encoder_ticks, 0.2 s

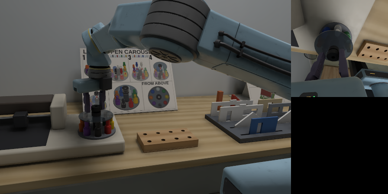R joints -82 69 -73 76 37 96 137, 454 475 126, -1 1 -100, 43 -90 -1, 38. Torso joints 513. Camera -221 527 358, 92 -26 -29, -27 -96 4
1110,2833,1215,2913,2464,3141,3610,38,513

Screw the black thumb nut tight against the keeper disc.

1113,2829,1221,2917,2461,3135,3589,38,513
